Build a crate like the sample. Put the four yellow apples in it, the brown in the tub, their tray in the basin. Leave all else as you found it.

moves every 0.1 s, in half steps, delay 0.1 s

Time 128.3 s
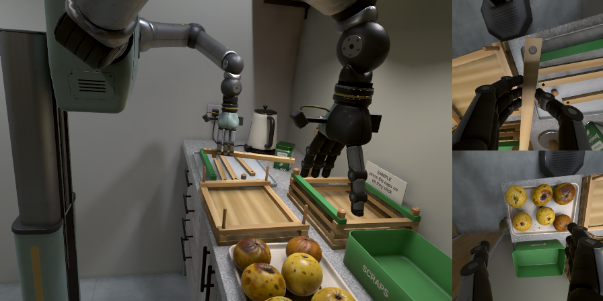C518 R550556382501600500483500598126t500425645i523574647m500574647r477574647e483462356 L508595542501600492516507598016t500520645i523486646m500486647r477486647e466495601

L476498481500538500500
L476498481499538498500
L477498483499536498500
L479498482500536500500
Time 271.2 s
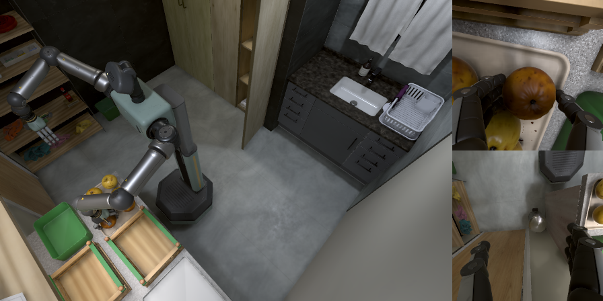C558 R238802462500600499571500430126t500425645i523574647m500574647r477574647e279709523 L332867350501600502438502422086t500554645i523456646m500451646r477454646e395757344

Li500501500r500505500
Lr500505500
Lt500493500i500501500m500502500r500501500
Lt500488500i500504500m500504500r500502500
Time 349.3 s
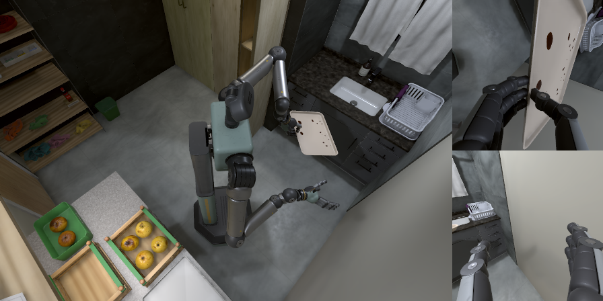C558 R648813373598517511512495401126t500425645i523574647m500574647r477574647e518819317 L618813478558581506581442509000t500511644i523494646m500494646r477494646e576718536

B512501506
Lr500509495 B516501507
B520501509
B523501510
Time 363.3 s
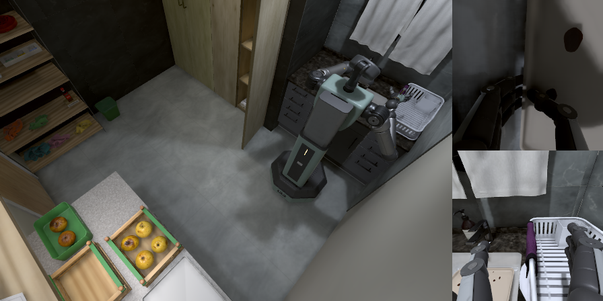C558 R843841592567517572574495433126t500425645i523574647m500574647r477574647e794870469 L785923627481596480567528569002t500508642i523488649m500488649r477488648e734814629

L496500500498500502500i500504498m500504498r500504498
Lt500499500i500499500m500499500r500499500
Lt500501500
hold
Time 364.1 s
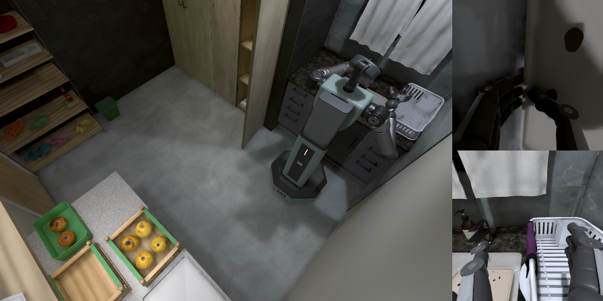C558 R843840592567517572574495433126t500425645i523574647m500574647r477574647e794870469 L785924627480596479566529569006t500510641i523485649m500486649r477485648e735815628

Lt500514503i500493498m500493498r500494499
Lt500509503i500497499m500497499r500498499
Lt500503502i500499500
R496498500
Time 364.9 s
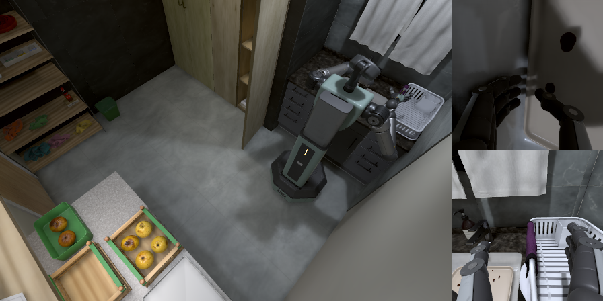C558 R843841592567517572574495433126t500425645i523574647m500574647r477574647e794870469 L785923627480596479566529569023t500521645i523481647m500481647r477481646e735815627

L500498502m500500499
L500498504i500501500m500501500
L500494504
L502484504
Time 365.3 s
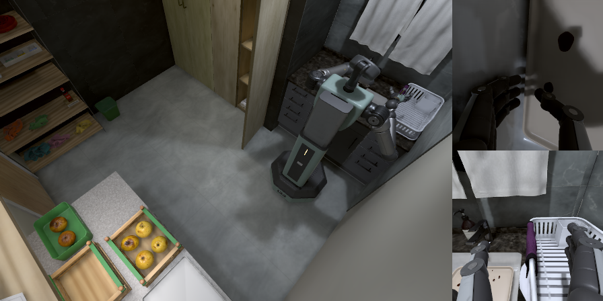C558 R843841592567517572574495433126t500425645i523574647m500574647r477574647e794870469 L786923628480596479567529569023t500521645i523481646m500481646r477481646e735816626

L502472504
L503462506e504488498
L503448506
L503432506502500498500
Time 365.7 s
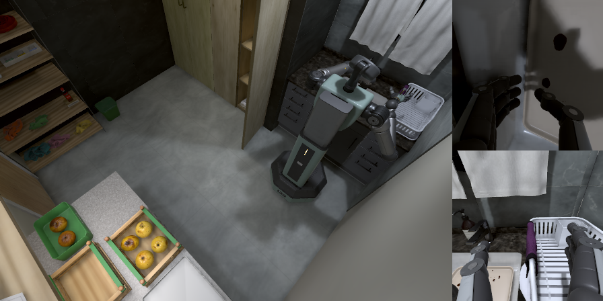C558 R843841592567517572574495433126t500425645i523574647m500574647r477574647e794870469 L787917629480596479566529569022t500521645i523481646m500481647r477481646e736813627

L501420506507500495500
L498418504511500491500
L496416500513500487500
L496414498514502485500
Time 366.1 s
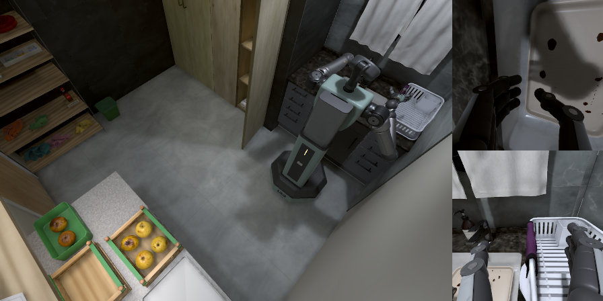C558 R843841592567517572574495433126t500425645i523574647m500574647r477574647e794870469 L788900630485598485568521570022t500521645i523481646m500481647r477481646e731801634

L496418498513502487500
L496416498513500487500
L496426498511500487500
L496438498509500489500
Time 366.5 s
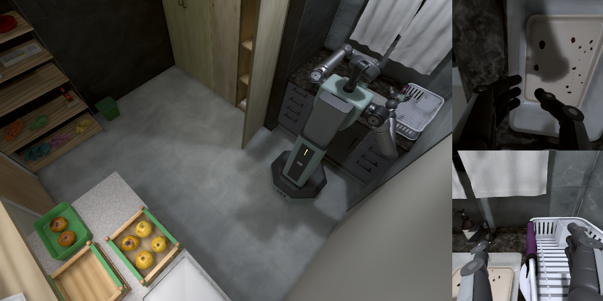C558 R843841592567517572574495433126t500425645i523574647m500574647r477574647e794870469 L788882630495600495570507571022t500521645i523481647m500481647r477481646e723786641

L496460500507500493500
L498482500
hold
hold
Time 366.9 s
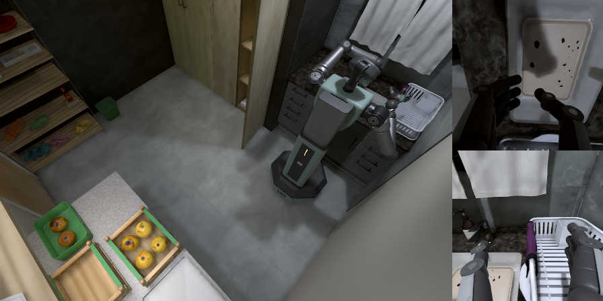C558 R843841592567517572574495433126t500425645i523574647m500574647r477574647e794870469 L788875630500600500570500572022t500521645i523481646m500481647r477481646e719780643

L496498500
Lt500503500i500496500m500496500r500497500
Lt500507500i500493500m500493500r500493500
Lt500510500i500490500m500490500r500490500
Lt500512500i500488500m500488500r500488500
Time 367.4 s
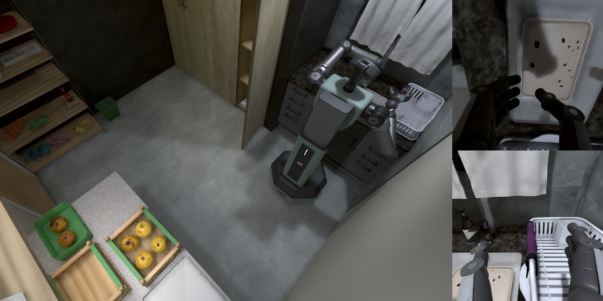C558 R843841592567517572574495433126t500425645i523574647m500574647r477574647e794870469 L788875630500600499570501572027t500523645i523479647m500479647r477479647e719780643

Lt500513500i500488500m500488500r500488500
Lt500513500i500488500m500488500r500488500
Lt500513500i500488500m500488500r500488500
Lt500513500i500487500m500487500r500488500
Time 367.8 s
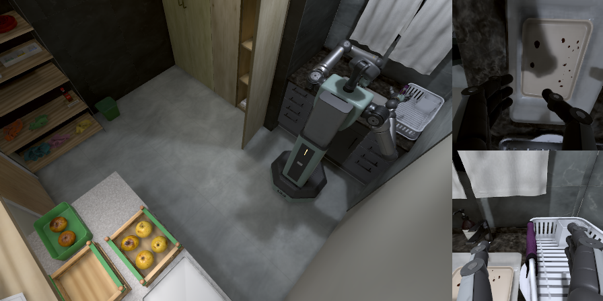C558 R843841592567517572574495433126t500425645i523574647m500574647r477574647e794870469 L788875630500600499570501572053t500536645i523465647m500465647r477465647e719780643

Lt500513500i500487500m500487500r500487500
Lt500513500i500487500m500487500r500487500
Lt500513500i500488500m500488500r500488500
Lt500513500i500488500m500488500r500488500
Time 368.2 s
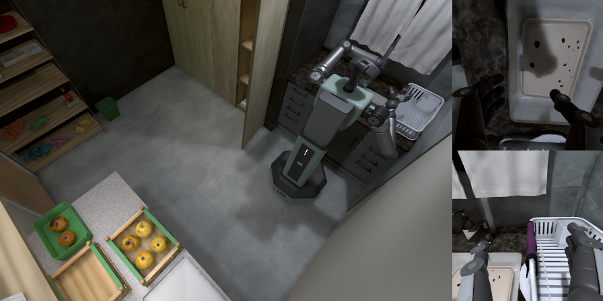C558 R843841592567517572574495433126t500425645i523574647m500574647r477574647e794870469 L788875630500600499570501572081t500550645i523451647m500451647r477451647e719780643

Lt500513500i500488500m500488500r500488500
Lt500512500i500488500m500488500r500488500
Lt500514500i500490500m500489500r500488500
Lt500510500i500492500m500490499r500490499
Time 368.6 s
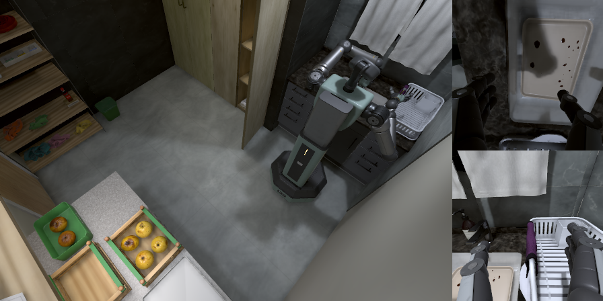C558 R843841592567517572574495433126t500425645i523574647m500574647r477574647e794870469 L788875630500600499570501572110t500564645i523436647m500436647r477436647e719780643

Lt500506500i500493499
Lt500504500i500496500r500497500
Lt500503499
hold
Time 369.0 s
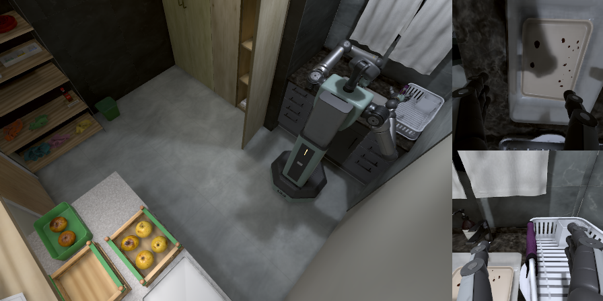C558 R843841592567517572574495433126t500425645i523574647m500574647r477574647e794870469 L788875630500600499570501572126t500573646i523427646m500427647r477427646e719780643

hold
hold
hold
hold
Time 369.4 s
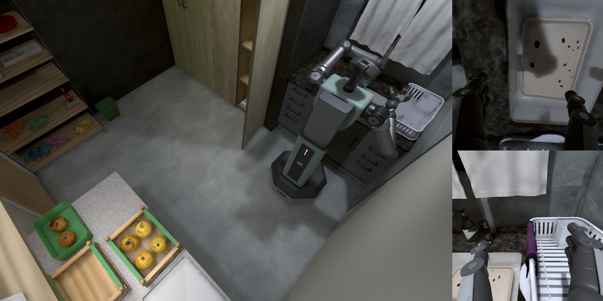C558 R843841592567517572574495433126t500425645i523574647m500574647r477574647e794870469 L788875630500600499570501572126t500575645i523426647m500427647r477426647e719780643

hold
hold
hold
hold
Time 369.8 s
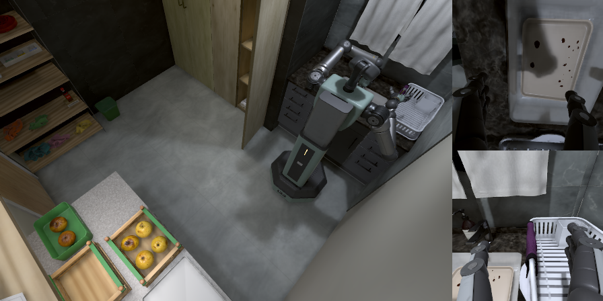C558 R843841592567517572574495433126t500425645i523574647m500574647r477574647e794870469 L788875630500600499570501572126t500575645i523426647m500427647r477426647e719780643

done
